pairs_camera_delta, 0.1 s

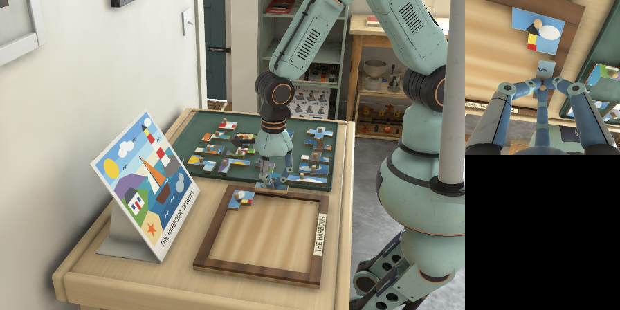R 101 67 1252, 1 88 48, 51 -42 75, 7, tips 0 -11 146, 10 6 146, -10 5 146. Base. Camera 729, -1 -88 -48

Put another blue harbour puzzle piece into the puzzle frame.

position x=+0 y=+11 z=+5 rotation rx=+0.0 ry=+0.4 rz=+0.2 grip=-7 thumb thumb_x=+0 thumb_y=+8 thumb_z=-4 index index_x=-9 index_y=-5 index_z=-5 middle middle_x=+10 middle_y=-5 middle_z=-6 | base forward=+0 left=+0 turn_left=+0.0
